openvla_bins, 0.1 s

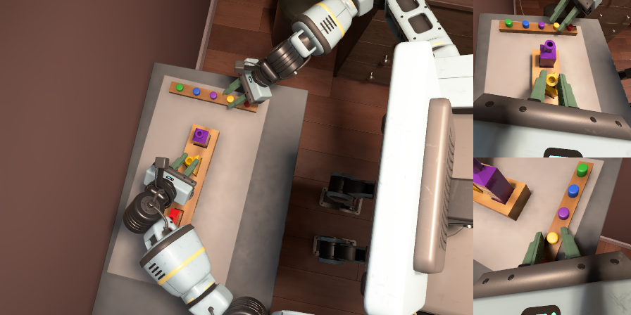R -16 -168 1080, -64 35 68, -33 -93 17, 32. L -121 9 970, 37 -52 77, 88 47 -9, 20. Base. Camera 1076, -1 -17 -98

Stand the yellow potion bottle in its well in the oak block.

128 128 128 128 128 128 73 128 128 128 128 128 128 0 128 128 128
